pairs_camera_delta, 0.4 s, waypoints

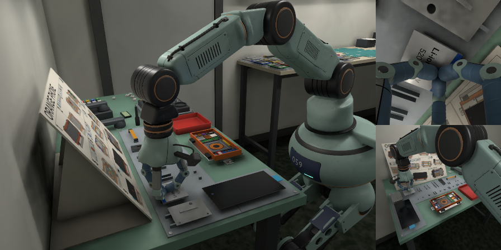R -55 155 633, 4 92 38, -92 18 -34, 2, tips 0 -10 132, 7 5 132, -7 5 132. Base. Camera 394, -4 -92 -38

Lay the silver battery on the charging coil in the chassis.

position x=+1 y=-19 z=-4 grip=-2 thumb thumb_x=+0 thumb_y=+7 thumb_z=-4 index index_x=-7 index_y=-5 index_z=-6 middle middle_x=+8 middle_y=-6 middle_z=-6 | base forward=+0 left=+1 turn_left=+0.0
